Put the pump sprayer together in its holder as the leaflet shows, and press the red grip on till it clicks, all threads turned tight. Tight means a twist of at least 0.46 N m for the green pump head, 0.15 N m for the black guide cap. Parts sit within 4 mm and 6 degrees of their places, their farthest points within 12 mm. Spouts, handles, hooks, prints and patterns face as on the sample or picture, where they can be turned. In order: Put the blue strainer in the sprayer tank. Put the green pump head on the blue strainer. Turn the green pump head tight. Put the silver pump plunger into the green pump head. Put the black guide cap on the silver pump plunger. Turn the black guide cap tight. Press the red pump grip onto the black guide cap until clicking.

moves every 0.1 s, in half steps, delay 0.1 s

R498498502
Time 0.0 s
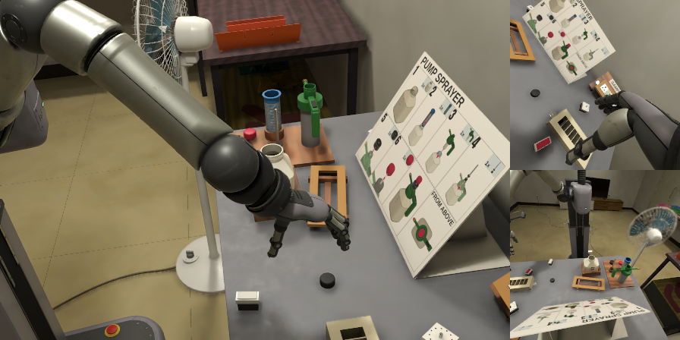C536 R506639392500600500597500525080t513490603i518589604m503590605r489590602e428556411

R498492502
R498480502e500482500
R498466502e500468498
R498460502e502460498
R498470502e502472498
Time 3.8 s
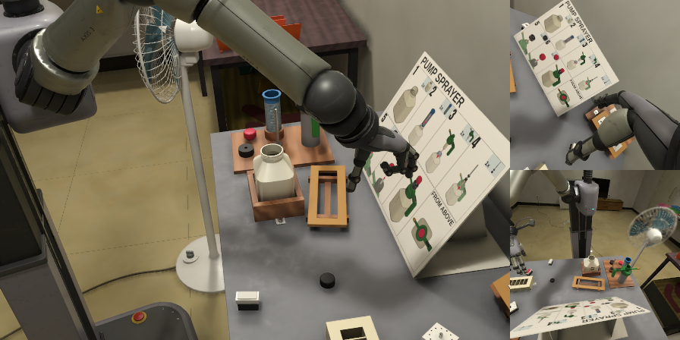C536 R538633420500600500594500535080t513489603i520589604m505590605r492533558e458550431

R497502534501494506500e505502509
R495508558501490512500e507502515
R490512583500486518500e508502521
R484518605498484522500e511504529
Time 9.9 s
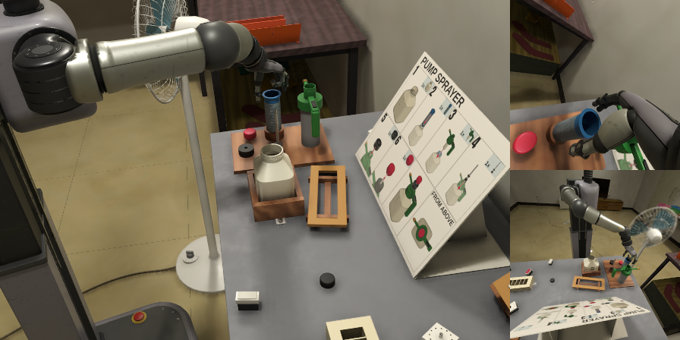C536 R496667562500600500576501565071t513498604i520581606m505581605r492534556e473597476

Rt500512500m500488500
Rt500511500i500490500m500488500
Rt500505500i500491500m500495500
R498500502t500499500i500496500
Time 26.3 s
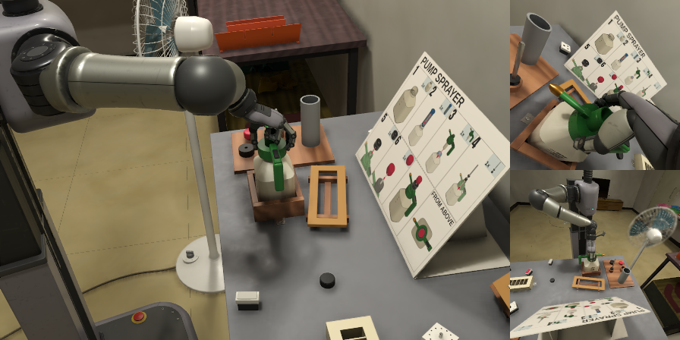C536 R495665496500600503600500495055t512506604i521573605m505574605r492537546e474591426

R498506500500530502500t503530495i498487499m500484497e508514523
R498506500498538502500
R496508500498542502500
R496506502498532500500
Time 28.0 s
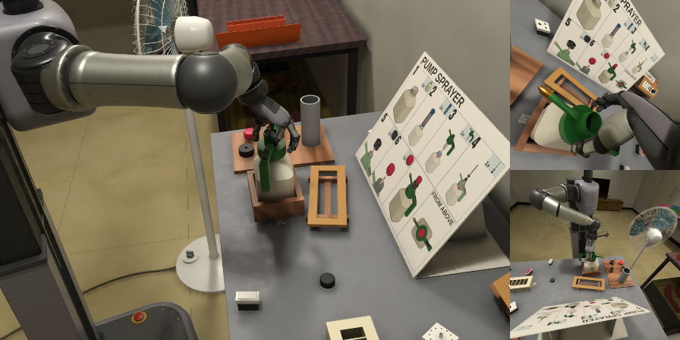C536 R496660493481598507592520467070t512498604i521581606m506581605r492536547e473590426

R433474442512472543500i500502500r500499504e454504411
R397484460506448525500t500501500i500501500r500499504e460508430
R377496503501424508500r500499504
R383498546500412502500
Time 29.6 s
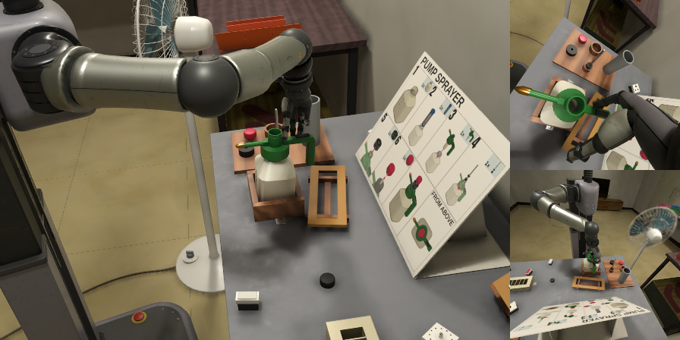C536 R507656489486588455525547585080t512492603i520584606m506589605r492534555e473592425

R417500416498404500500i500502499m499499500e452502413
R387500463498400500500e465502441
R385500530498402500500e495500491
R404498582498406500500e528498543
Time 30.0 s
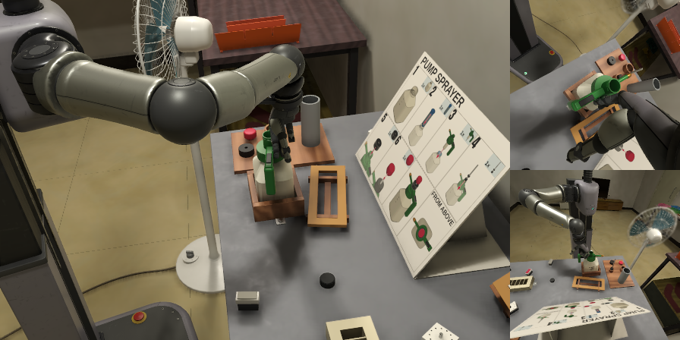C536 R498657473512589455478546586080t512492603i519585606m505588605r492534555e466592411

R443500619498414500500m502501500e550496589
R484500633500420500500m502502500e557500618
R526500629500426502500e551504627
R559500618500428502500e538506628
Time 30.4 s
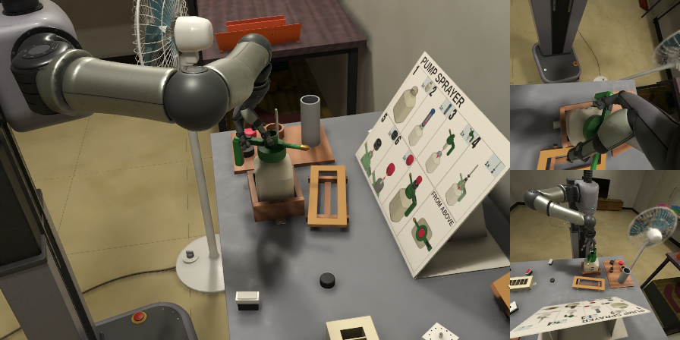C536 R487656489534588467438547562080t512492603i520584606m506586605r492534555e472592422

R588500594500428500500m499502500e527512617
R606500572502428498500e517512602
R601498539502436498500m498502500e509510575
R579500513502450500500e503508551
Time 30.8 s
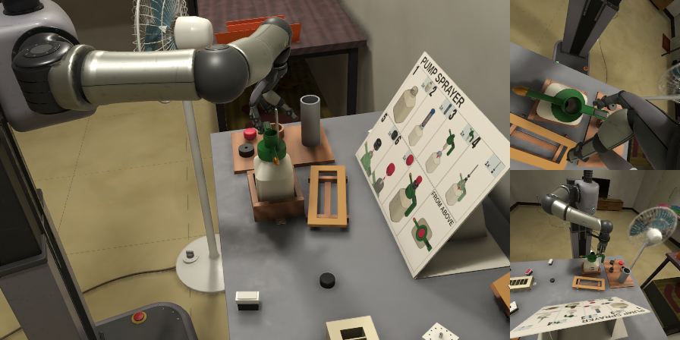C536 R501657507544588483417547531080t512492603i520584606m506588605r492534555e477593442

R533500495502470500500e501504512
R483500488502486502500m500499500e499502484
R436502480501496506500e498498458
R408504473501498512500e495502445
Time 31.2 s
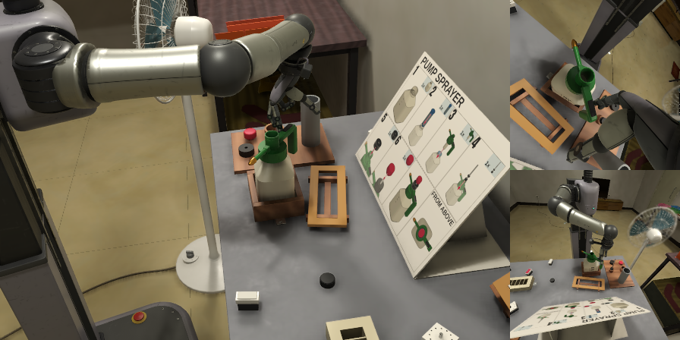C536 R509657509545589494412545512080t512492603i520585606m505588605r492534555e478594447

R417512460503500528500e493514443
R442522451504500543500
R477530448507500553500
R496532455507500557500
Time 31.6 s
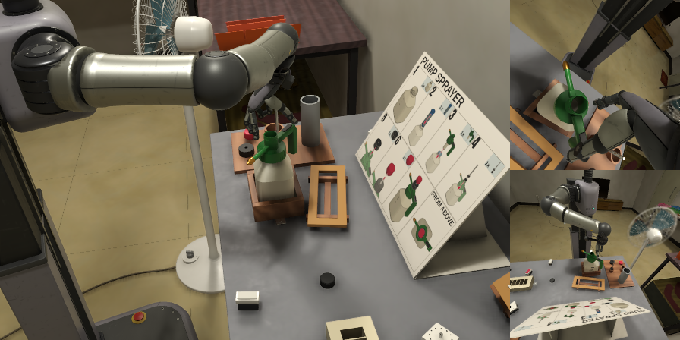C536 R496659503533594496406533512080t512491603i520585606m505588605r492534555e477596438

R505530470506500549500
R503522486505500537500
R502512496502500520500
hold
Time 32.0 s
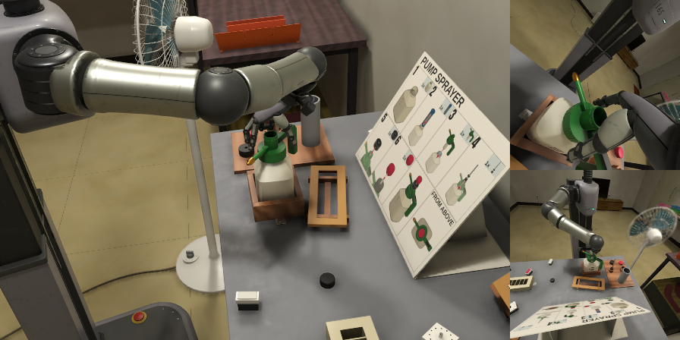C536 R495665497504600500401504512080t512491603i520585606m505588605r492534555e476602439

hold
R498500502
hold
R496500502t500507501i500498500m500496500
R496498496t500516501i500490500m500488500
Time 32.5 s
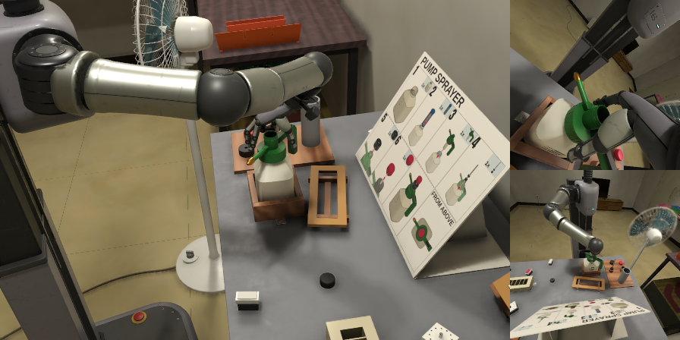C536 R495665496500600500401500512080t512491603i520585606m505588605r492534555e476603440

R495498491m500488500
R497498492t500511500m500488500
Rt501499500i500498499m500495500
Rt501503500i500502500m501500500
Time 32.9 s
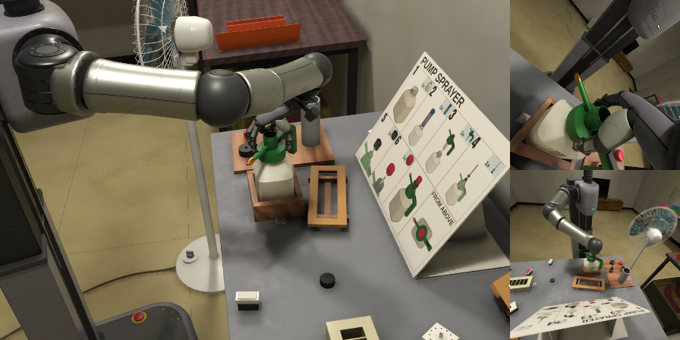C536 R495665495500600500401500512059t511504604i520576606m505575605r492534555e476603439

Rt502512500i500499500m500498500r500500499
R498498500500506500500t502520499i500495500m500494499r500500497
R498498500500514500500t503522498i500491500m500490499
R496498500500526500500
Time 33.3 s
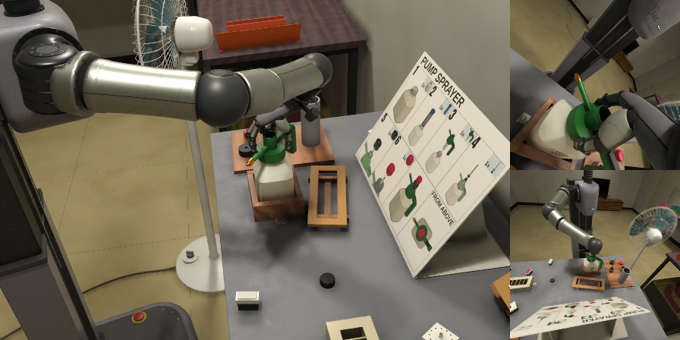C536 R495665495500600500401500513057t511506604i520576606m505575605r492534554e476603438

R496498500500536500500m500489499r500500498
R496500500500546500500r500500498e489506463
R498500502500556500500r500500498
R498500502500566500500
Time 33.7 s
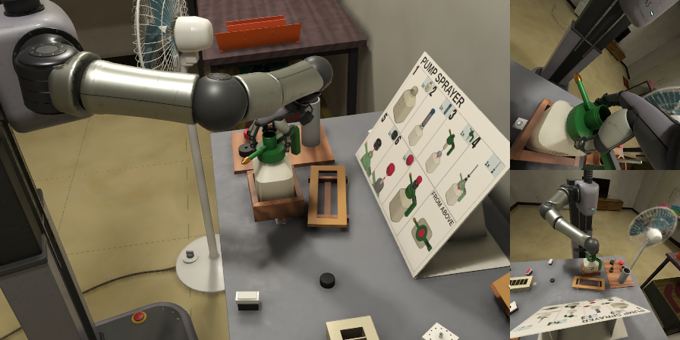C536 R495665495500600500405500531056t511507604i520576605m505575605r492534551e475603434

R498502500500576500500t504520498r500500498
R496502500500582500500
R496504500500584500500e472498433
R496504502500584500500r500501498
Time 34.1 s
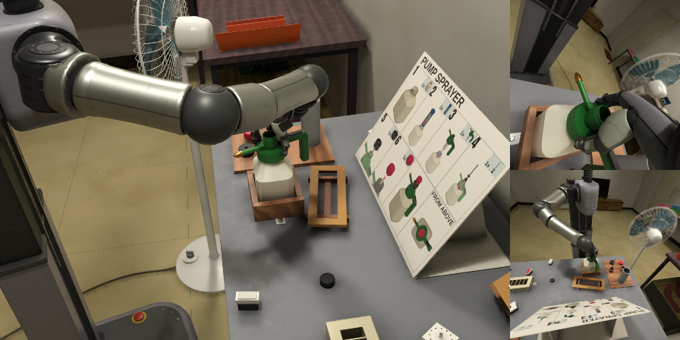C536 R495666495500600500425500567056t511507604i520576605m505575605r492534549e472602425

R496506502500584500500
R496506502500582500500
R496506502502578500500
R496506502502570500500
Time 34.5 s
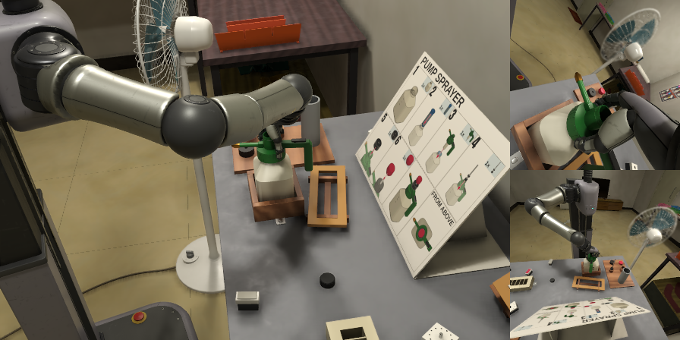C536 R495666495501600500466501594056t511507605i520576605m505575605r492535547e468601415

R496508502500560502500e482494474
R496506504500546502500
R496506504500534502500
R496506504500520500500t508520498i498492501r500501500
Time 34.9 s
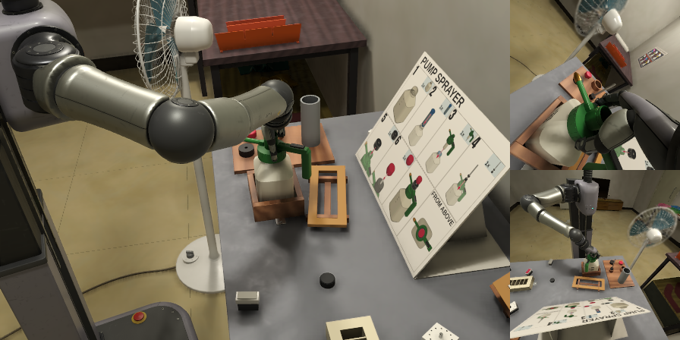C536 R495666495500600500502500600056t509507604i521575605m505575605r492535547e465599410

R498506502
R498506502498504500500
hold
hold
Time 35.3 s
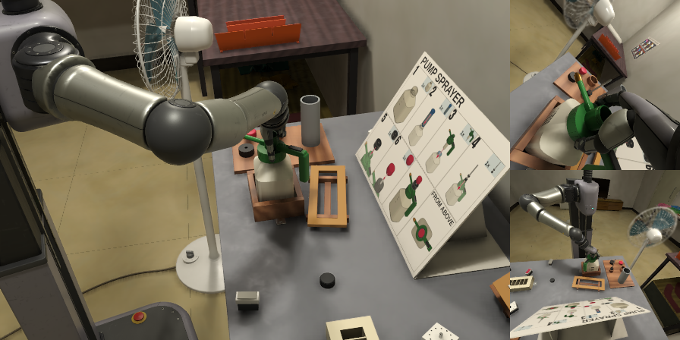C536 R495666495500600501511499599056t511506604i520575606m505574605r492536547e464599409

hold
R498506502498510500500
R502506500498520500500
R502508500498534500500
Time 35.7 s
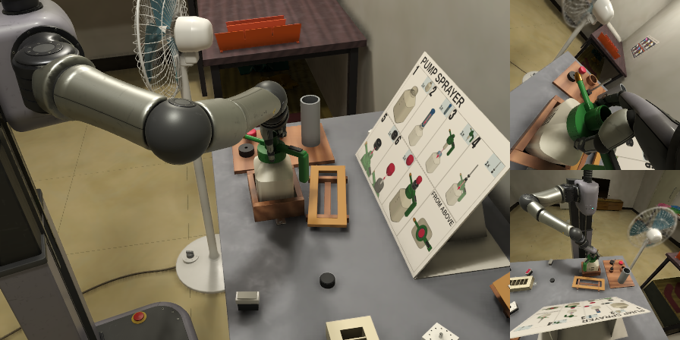C536 R495666495500600501514499599056t511506604i520575606m505574605r492536547e464598409

R500508500498544502500
R500508498498548502500
R500508498498546502500t508521498i498492500
R502508498498538500500t511521498
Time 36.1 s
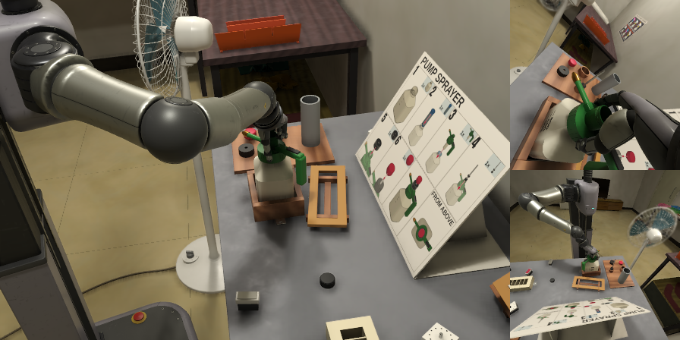C536 R495666495500600501536499593055t508507604i521575606m506575605r492536547e463597408

R502508498498530500500
R504508498498520500500t515521498m497489499
R504508498
Rt517521498i496492500
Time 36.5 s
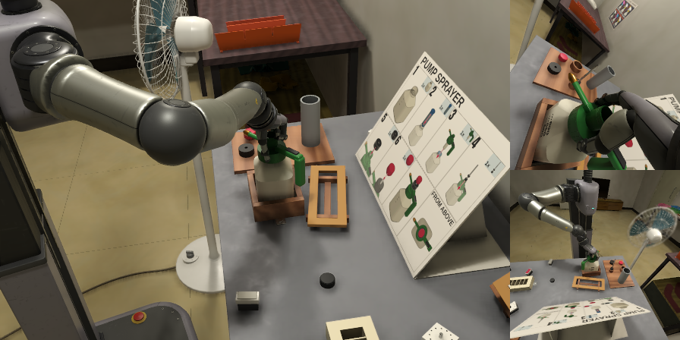C536 R495666495501600501548499588055t506507604i521575606m507575605r492536547e463598407

hold
hold
R504506498t518532493i496486499m497483497
R504506498498504502500t518543486i496480498m497477495
R506506499498496502500t519544485i496479498m497477495
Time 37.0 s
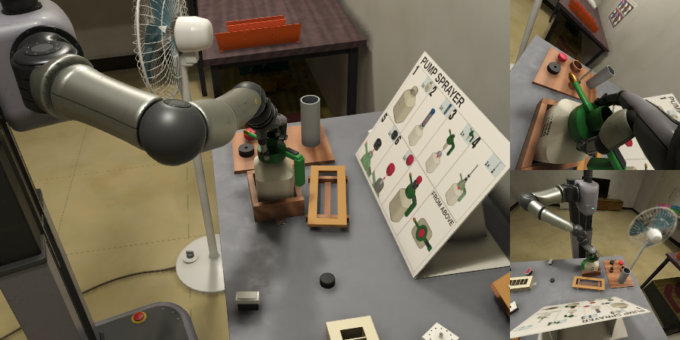C536 R495667495501600501548499588055t507507604i521575606m507575605r492536547e463598407

R506506499498482500500
R504506500498464500500t519540488i496481499m497479496e505496507
R504506500498450500500t518535491i496485499m497483497
R502504502498440502500t514527495i496488500m498487499
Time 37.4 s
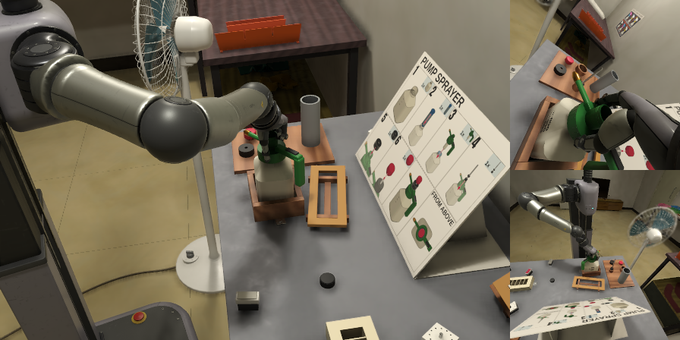C536 R495667495501600501534499594055t514508605i520575606m504574605r492536547e463597407

R500504502498434502500t506519497i498492500m499491499e512512519
R498502504498432500500t499515499i500494501m501494500
R496502504500430500500t495513499m502496500
R496500504500430500500t492516499i502490501m502493500
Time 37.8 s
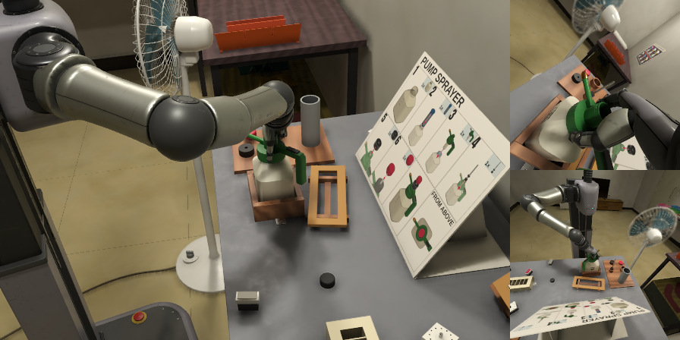C536 R496666495500600500497500600055t523508604i516577605m502573605r492536547e465598410

R494500503500430500500t490525496i502485500m502489499
R491500505498436500500t489536491i502479499m502483497
R494500503498448500500t496541487i501477498m501480495
R496500504498466500500m501479495
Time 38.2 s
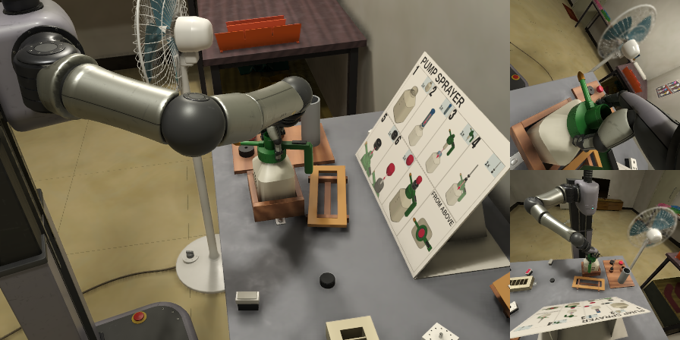C536 R496666495500600501460499592054t514508605i518576606m503574605r492536547e468600415

Rt501541487
Rt501538489i499481499m501481496
Rt500533492i499485499m501485497
Rt499526495i500488500m501488498
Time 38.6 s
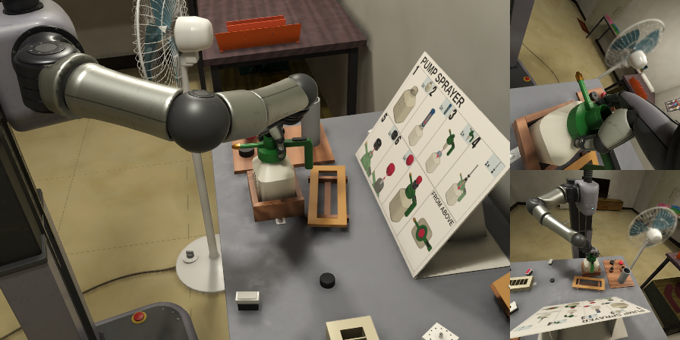C536 R495666495500600500451500587054t512508605i519575606m504574605r492536547e470601418

R498498502t499518498i500492500m501492499
R493494505494500497500t500506500i500497500m500497500
R491488507489500493500t501500500i500501500m499500500
R489482511483500490500t501499500i500502500m499502500e505484509
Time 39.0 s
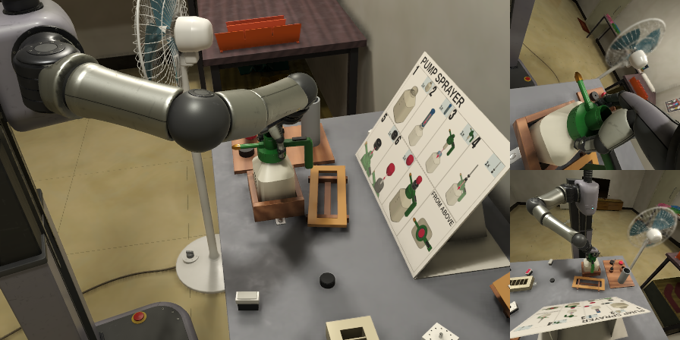C536 R495666496500600499451501587057t511506605i519576605m504575605r492536547e470600419

R487476513479500488500t501498500i500503500m500503500e509482515
R485472515471500483500t500497499i500504500m500504500
R478468516464500479500t501486499i500508500m501511500r500499504
R461466506452500474500t501484498i500507500m501512500r500498505
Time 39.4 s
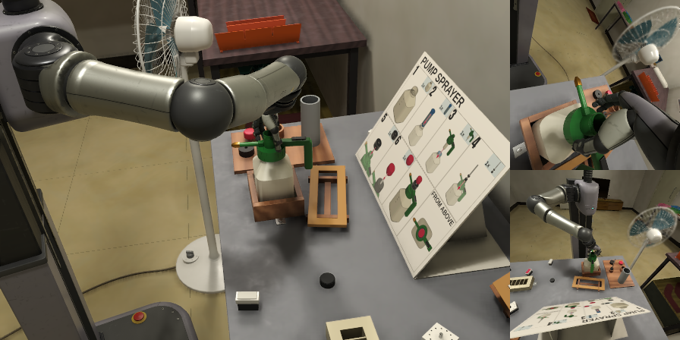C536 R493662497508599486451517586065t512502604i519581605m504579605r492536547e471597421

R445468491448504471500t501490499i500506499m501507500r500498506
R438476448460518478500t500498500r500499504
R448486407477534488500i501500500r500500503e466480429
R483492378492550497500i500499500e446502393
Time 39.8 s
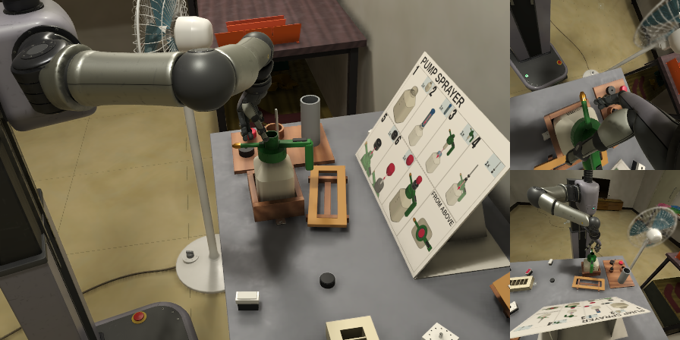C536 R485657493520589460460545580080t512490603i520588605m505588605r492534554e473588425

R522496373498558500500r500500501e439510396
R569498400498562502500t500501500e460510434
R604498441498564502500m501498500
R616498503498566502500m501496501
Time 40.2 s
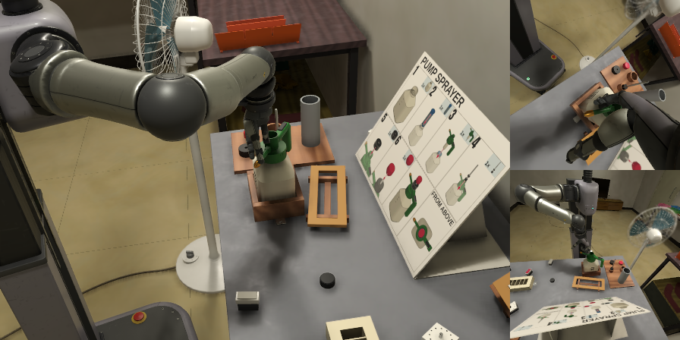C536 R490657473506589454489546588080t513491604i519587605m505591604r492534555e464588408

R609498556498564500500
R573498601500562498500m499496501
R530500627500558498500m499499500e549496603
R476500630500556498500m499501500e534492587
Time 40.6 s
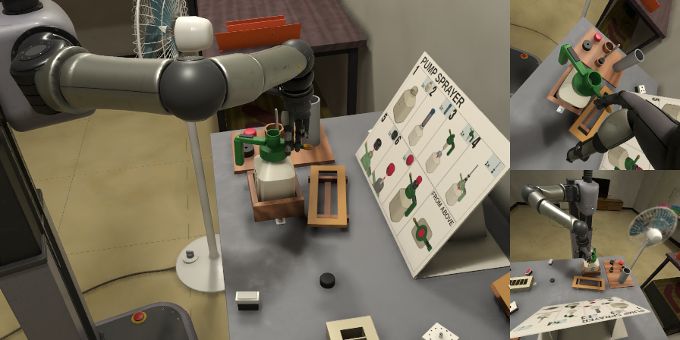C536 R506656482488588455522547586080t513492604i519587605m506585606r492534555e470587418

R435498619500554498500i501503500m499502500e524492570
R399496591500554498500e510486539
R378496559500554498500i501503499
R368496516502554500500
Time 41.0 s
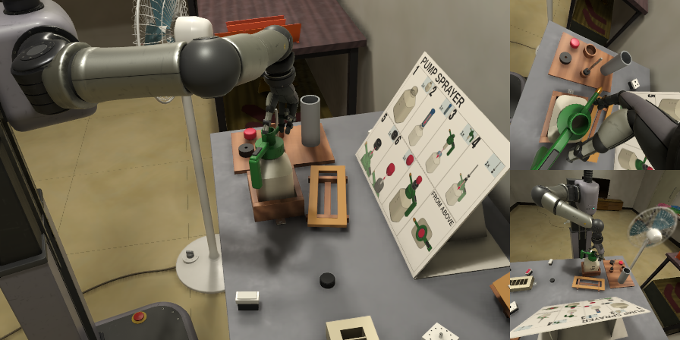C536 R495657501475588460548547574080t513492604i519585606m505587606r492534555e475586431

R370496476502556500500
R392496432502558500500i502504498e471492419
R423496397500562502500e454504391
R481498382500564502500i501502499e443516380
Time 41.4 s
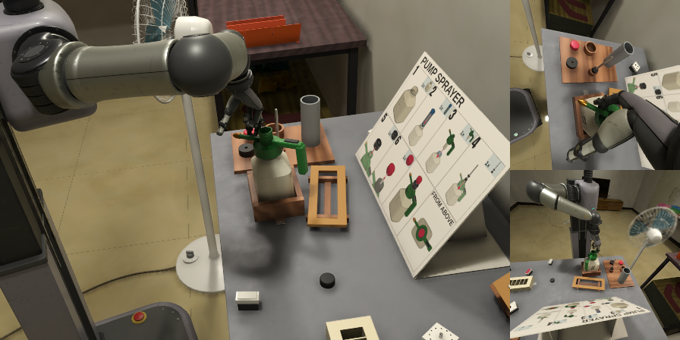C536 R475656496464589471570546555080t513492604i520586605m505590605r492534555e472582426

R533498385500566502500i500501499m501496500e439518394
R586498422500566502500e463510442
R618498467498564502500m499498500e498502496
R624500523498560500500i500503499e533492551
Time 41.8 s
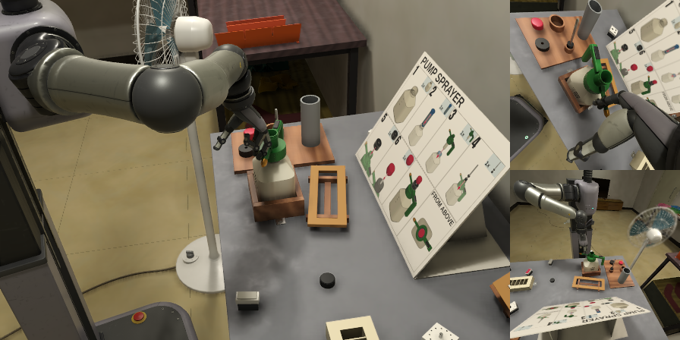C536 R480656479455588488585547525080t513492604i520584606m506586605r492534555e463585408

R614500569498554500500e554492589
R581500604500542500500e558492612
R545498625500528500500i500505498m499502500e553496621
R494498632i500506498m500501500e540496614
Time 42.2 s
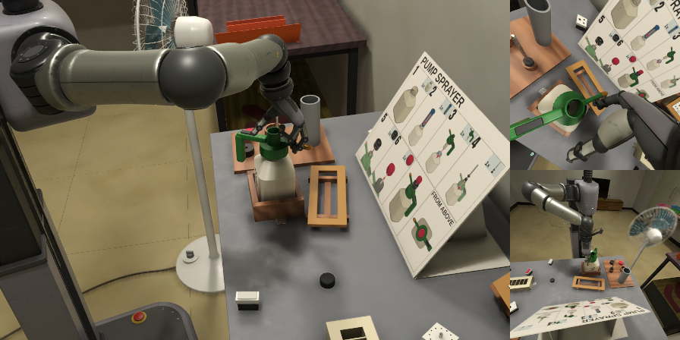C536 R498656490452588501588548498080t513492604i519583606m505587605r492534555e470584420

R455496622500506498500e527496599
R433496592i502507498
R435498556i503506498
R465500511500500498500i501502499
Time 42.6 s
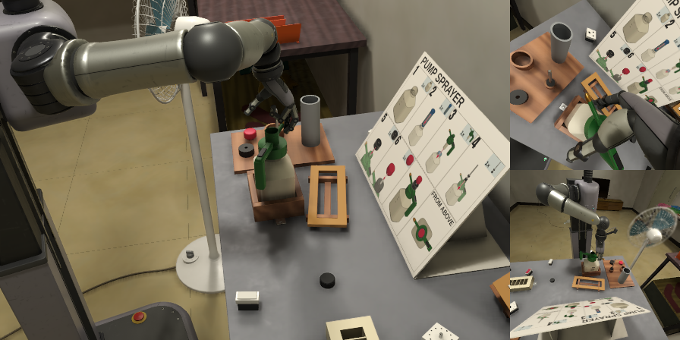C536 R492656509453588503588547494080t513492604i520588605m505587605r492534555e476583437

R498500474501500494500i500499500
R532500439501500492500i499496501
R548504418499500486500e484504430
R537514423498500474500i500499501
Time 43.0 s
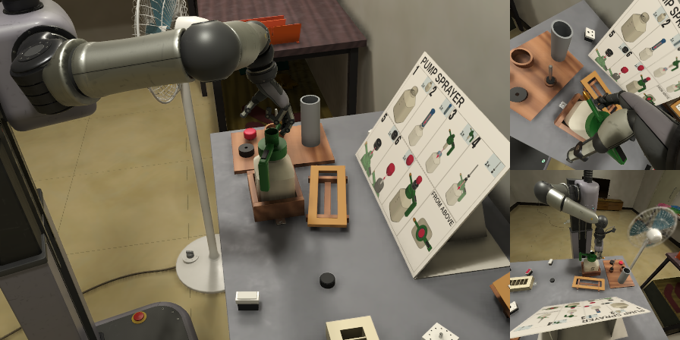C536 R493656505456590503589544494080t512492604i520588604m505587605r492534555e475582436

R517524441496500457500
R493530469495498447500
R479530490495500443500
R478528502498500452500
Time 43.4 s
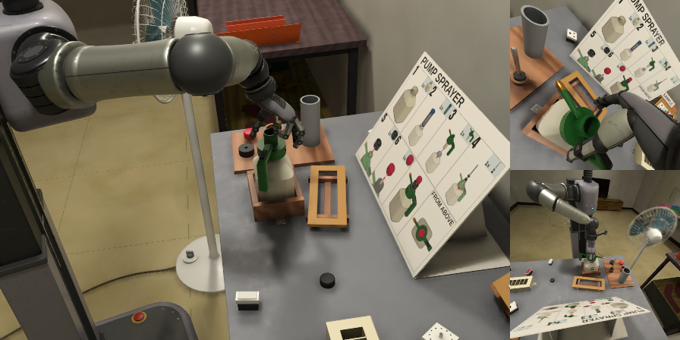C536 R496660495478598501597522494080t512492604i520587605m505588605r492534555e473582427

R484522505499500462500e508518517
R492512503500500478500
hold
hold
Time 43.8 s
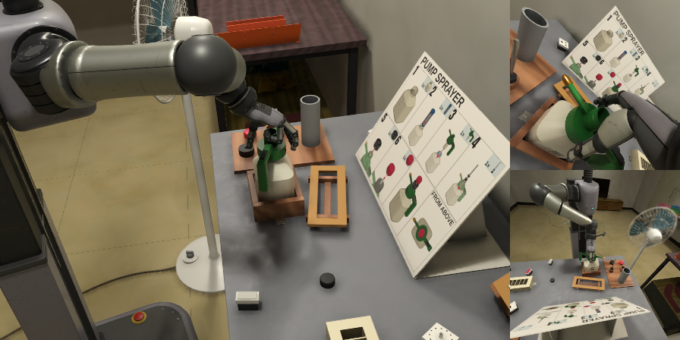C536 R495664495499600501600501493080t512492604i520587605m505588605r492534555e474584429

hold
hold
hold
R500502500
R500504500
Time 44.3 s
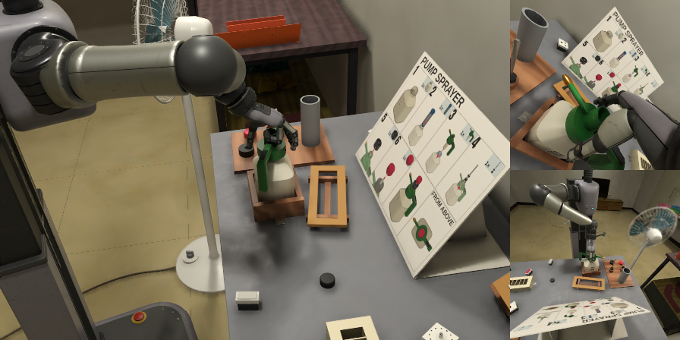C536 R495664495500600501600501493080t512492604i520587605m505588605r492534555e474585429

R498506500
hold
hold
hold
